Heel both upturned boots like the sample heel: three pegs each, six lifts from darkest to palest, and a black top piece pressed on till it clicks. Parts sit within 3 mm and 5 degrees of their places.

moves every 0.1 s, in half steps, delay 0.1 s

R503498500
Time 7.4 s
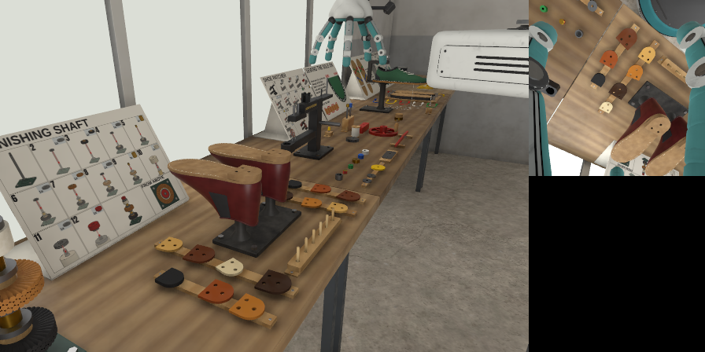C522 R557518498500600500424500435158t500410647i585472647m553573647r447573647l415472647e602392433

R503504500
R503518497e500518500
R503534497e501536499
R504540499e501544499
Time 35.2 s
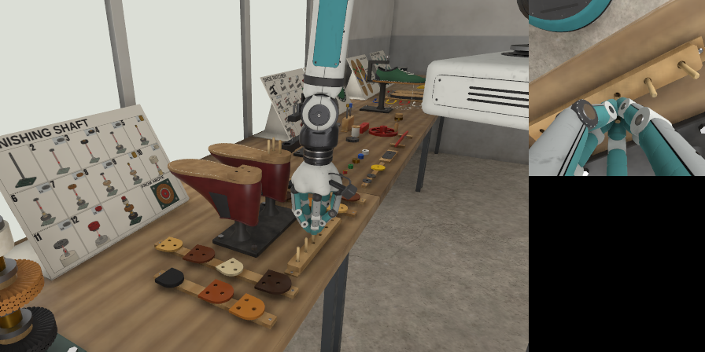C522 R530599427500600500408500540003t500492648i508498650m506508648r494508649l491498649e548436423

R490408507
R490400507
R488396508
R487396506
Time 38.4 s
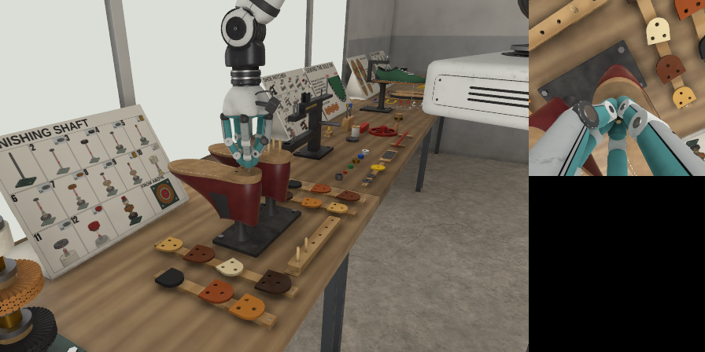C522 R495563433502600492408505539005t500491649i509497651m507509648r494509650l490498649e558423422

Rt500499500i502499499m501501500l498499500
R504492499t500495500i506498499m503504500r497504499l495498500
R504486499t500493500i507497499m504506500r496505499l494497500
R503468497507500502500t500491499i508497499m505508500r495506499l492497499
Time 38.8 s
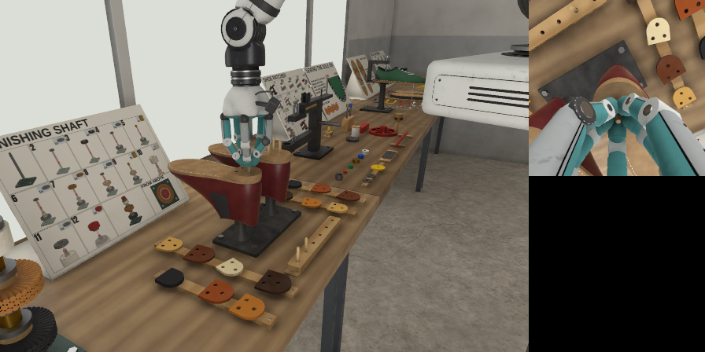C522 R495563433502600492408505540009t500489648i512497648m508511647r493511648l488498648e558423422

R510454493512500505500t500492499i507497499m505507499r496505499l493497499
R544462480512500505500m503504499
R577482466507500502500i502499500m501501500
R591502458m499499500
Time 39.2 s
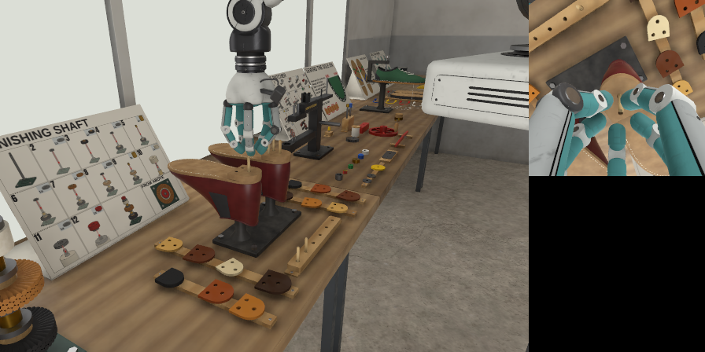C522 R499556431500600499408500540027t500480647i519494646m513518646r488517647l481494646e565416418

R593522457
R580552463
R562576471
R542594481
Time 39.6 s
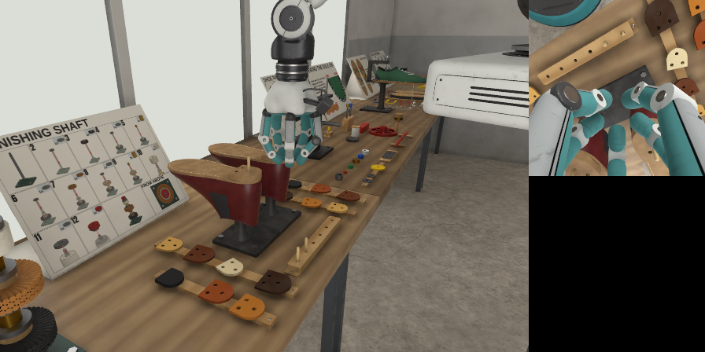C522 R517561422500600500408500540027t500479647i520493647m512518646r488517647l480494646e570412414

R525602489
R515604492
R513598494
R512576495
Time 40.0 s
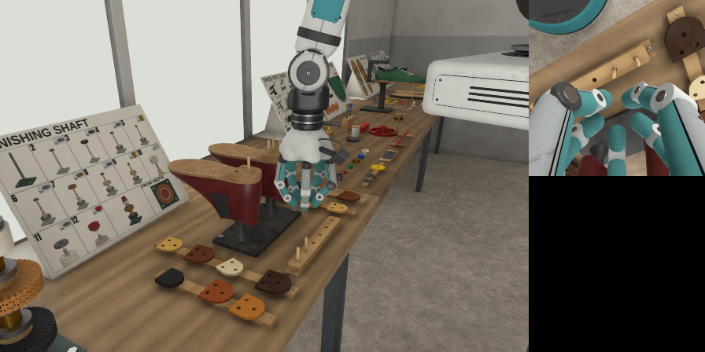C522 R523583419500600500408500540027t500479647i520493647m512518646r488517647l480494646e556424415

R509550498
R507524499
hold
hold
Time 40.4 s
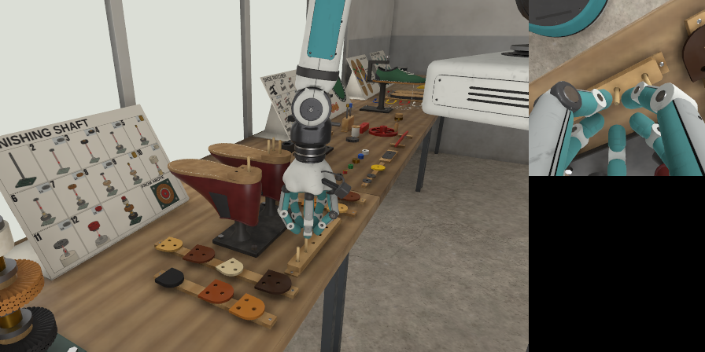C522 R525596418500600500408500540027t500479647i520493647m512518646r488517647l480494646e548434415

R503520500t500502500i498501500m500499501r501498500l501500500
R501542501t500505500i495502500m498497501r503496500l505501500
R503536500t500505500i495502500m498496500r503496500
R501516499t500505500i494502500m497495500r503496500l505501500
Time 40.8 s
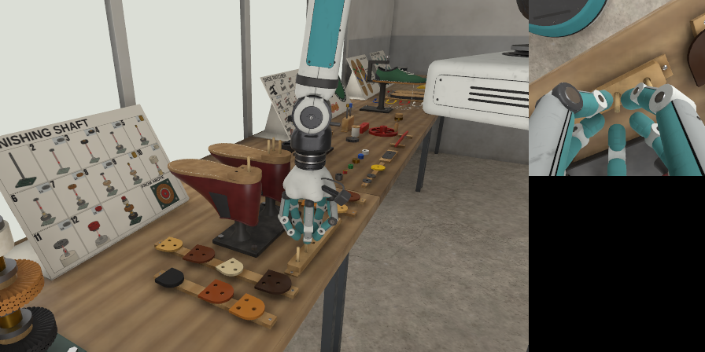C522 R525601418500600500408500540024t500481647i519494647m512517647r488516647l481494647e545438416

Rt500505500i494502500m497495500r503496500l505502500
Rt500505500i494502500m497496500r503495500l505502500
Rt500505500i494502500m496495500r503495500l505502500
Rt500506500i493502500m496495500r504495500l505502500
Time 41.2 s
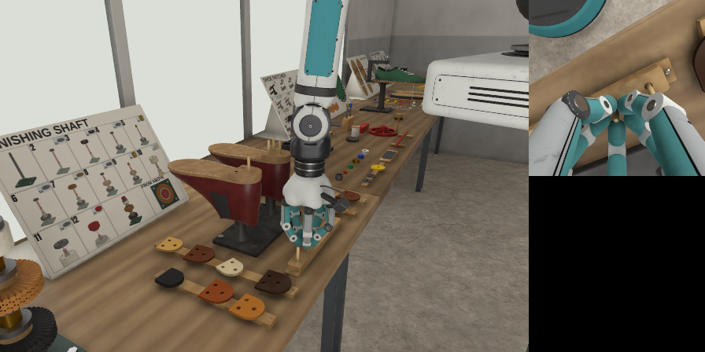C522 R525603418500600500408500540011t500487647i512496647m509511647r492511647l487496647e544440416

Rt500506499i492502501m496494499r504495500l506502499
Rt500507499m495492501r505493501l508502501
Rt500504498i493503498m495492499r505493499l509502500
R503496500t500504497i493502494m496495494r504494494l506501495
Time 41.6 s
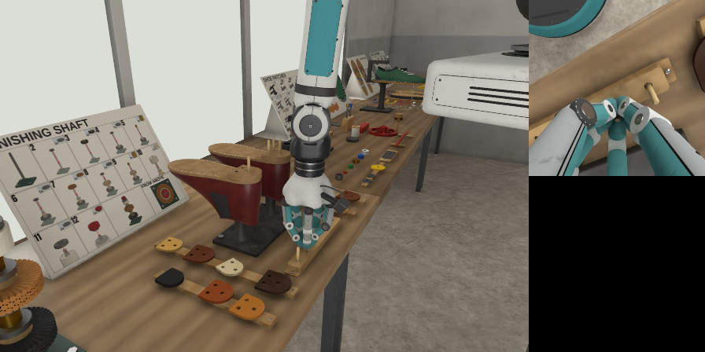C522 R525603418500600500408500540004t500491648i508497651m506508650r494509651l489497649e544440416

R503480500i494502495l504502495
R501458501l503502495
R497432503l503503497
R494414505
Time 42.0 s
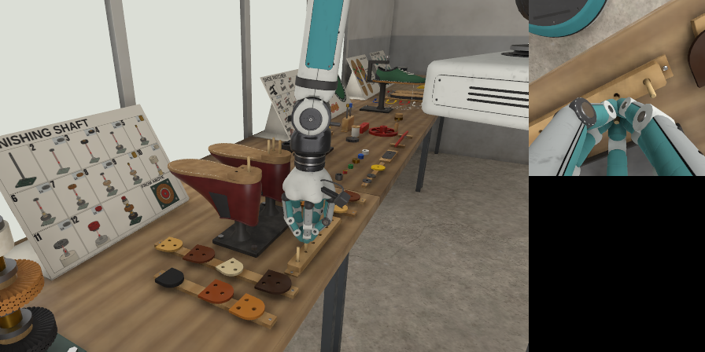C522 R524598418500600500408500540003t500492647i508498649m506507648r494509648l491497648e547436416

R491400508
R491394508
R490392507
R488392508
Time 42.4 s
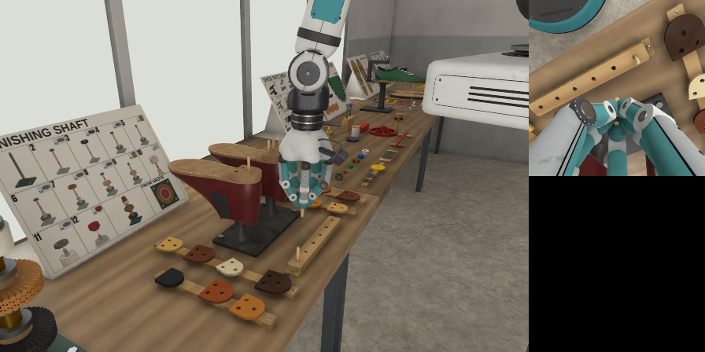C522 R522578420500600500408500540003t500492647i508498649m506508647r494509648l491497648e560420415

R481392512
R471400518
R450418531i493501497m497496498r504495497
R430440544i494501497
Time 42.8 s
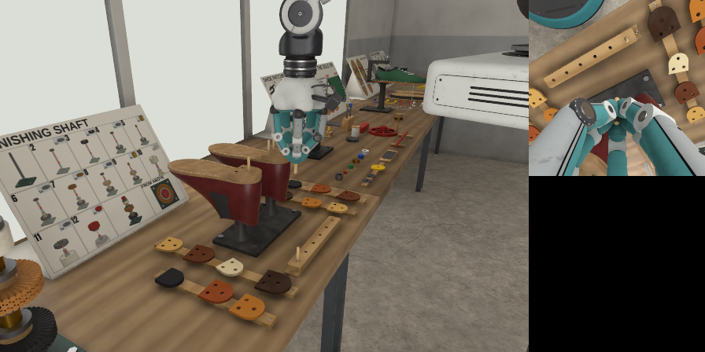C522 R518555422500600500408500540003t500492647i508498649m506508647r494509648l491497648e576408413

R415468552i493501496
R411494553l503502498
R420516548r503496497l503501498
R437532541501500501500
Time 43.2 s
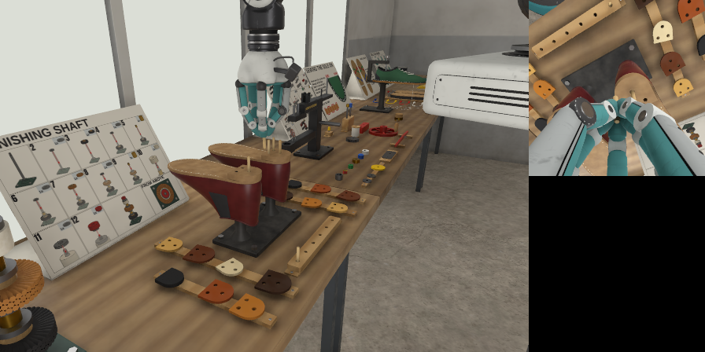C522 R500547433500600499408501540003t500492647i508498649m506508648r494509648l490498648e570412417

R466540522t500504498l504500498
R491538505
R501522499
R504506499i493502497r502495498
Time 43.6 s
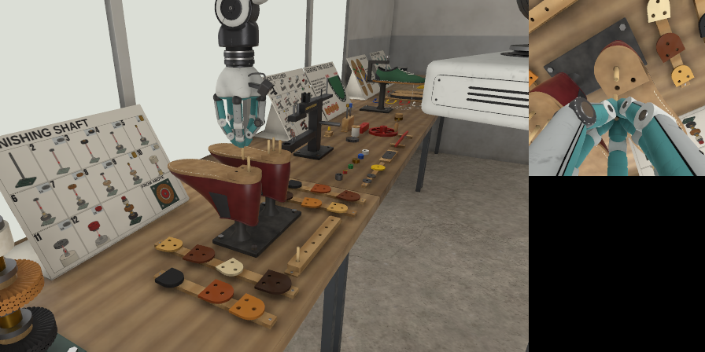C522 R491555439500600500408500540003t500491647i508498649m505508648r495509648l490498647e561420421

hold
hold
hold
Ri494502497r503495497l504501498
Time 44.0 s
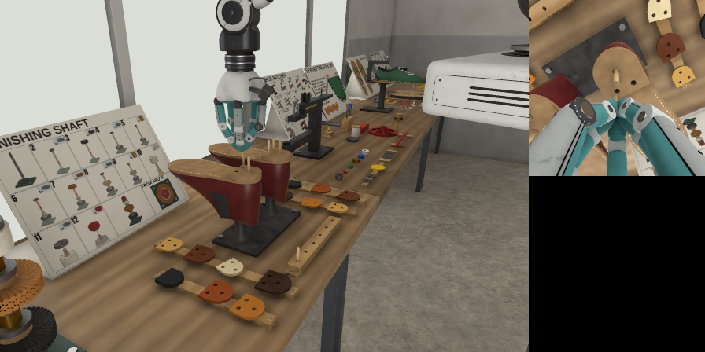C522 R491556439500600500408500540002t500492647i507498649m504508647r494508648l491498647e561421421

hold
R503500500501500501500
R501508501505500509500t500504498i493502496m497495497l505501497
R499514501508500515500
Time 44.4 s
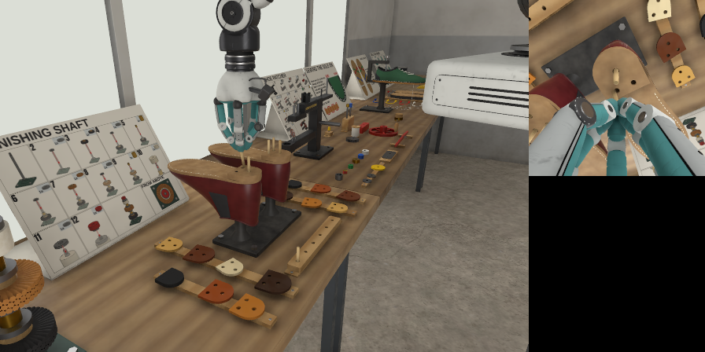C522 R491556439499600500408499540004t500491647i509499650m506508648r494508648l489497648e561421421

R501514501508500512500
R503516500505500506500
R507520499t500502499i494501497l503501499
R511524498
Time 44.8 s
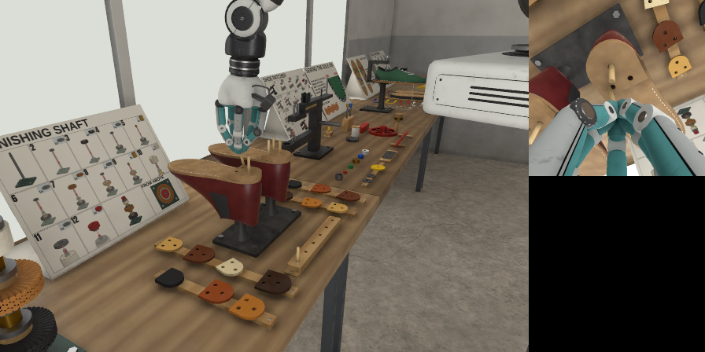C522 R490558439491599506409489540001t500493646i508499649m504508647r494508648l492497646e561420420

R510524496l502502499
R506518497
R507512499
hold
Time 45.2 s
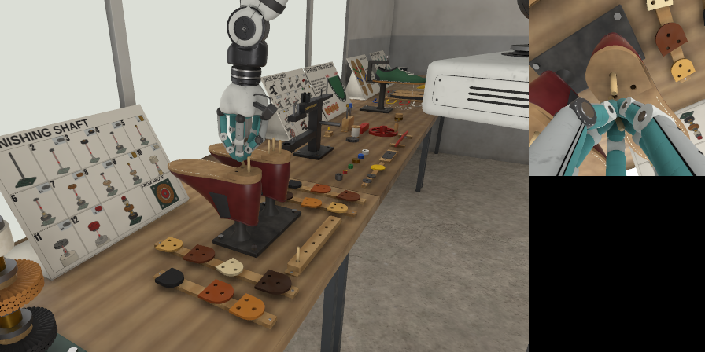C522 R491562439491599506409490540003t500492647i508498649m505509648r493508648l491498647e560421420

Rr505495497
hold
Rt500502499i496501498m497496498r504497498l502501499
Rt500501500i499500499m499499499r501499499l501501500
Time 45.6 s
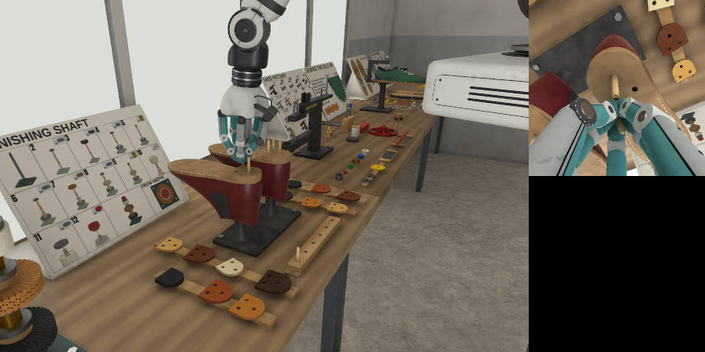C522 R491563439491599506409490539003t500492647i508498649m505509648r493508648l491498647e560422420

R504500499t500499500i501500499m501500500r499500500l499500500
Rm501500500
Rt500499500i501499499m501501500r499500500l499500500
Rt500499500i501499500r499501500l499500500
